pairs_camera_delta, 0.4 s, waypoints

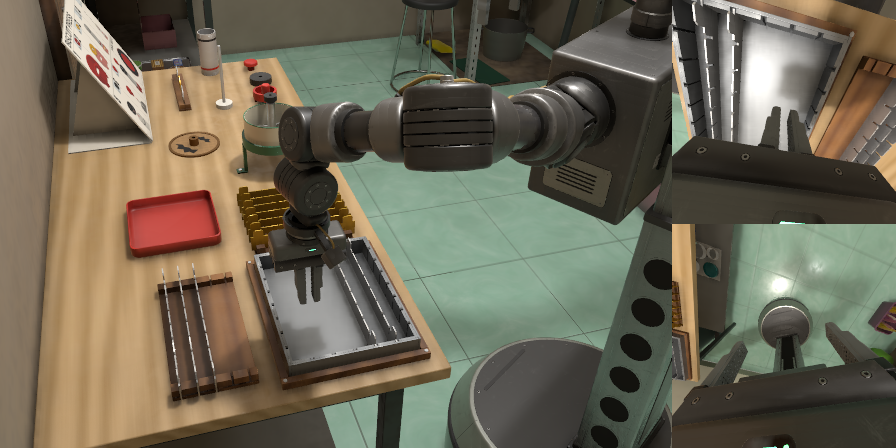R 336 -439 1468, 0 81 58, 68 -42 60, 110. L -43 111 1137, 0 81 58, -96 16 -22, 11. Camera 826, 0 -81 -58

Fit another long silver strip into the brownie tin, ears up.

R: position x=+0 y=+0 z=+0 rotation rx=+0.0 ry=+0.1 rz=+0.1 | L: position x=-162 y=+33 z=-34 rotation rx=-0.2 ry=-0.1 rz=+0.1
